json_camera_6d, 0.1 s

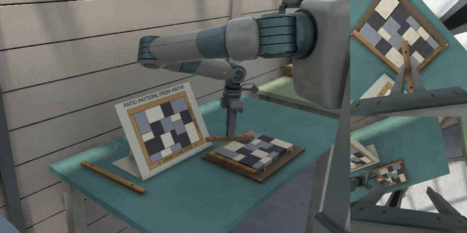R 493 -330 1543, -1 93 37, 94 -12 32, 128. L 223 74 1513, -1 93 38, 16 37 -92, 21. Base. Camera 1628, 1 -93 -38
{"right": {"position": [0.493, -0.330, 1.543], "rotation": [-0.347, -0.353, 0.869, 0.938, -0.124, 0.324], "gripper": 0.128}, "left": {"position": [0.223, 0.074, 1.513], "rotation": [0.988, -0.049, 0.148, 0.156, 0.372, -0.915], "gripper": 0.021}, "base": [0.000, 0.000, 0.000]}

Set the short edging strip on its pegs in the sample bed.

{"right": {"position": [0.494, -0.330, 1.543], "rotation": [-0.347, -0.353, 0.869, 0.938, -0.124, 0.324], "gripper": 0.128}, "left": {"position": [0.274, 0.064, 1.551], "rotation": [0.999, 0.022, -0.048, -0.053, 0.379, -0.924], "gripper": 0.000}, "base": [0.000, 0.000, 0.000]}
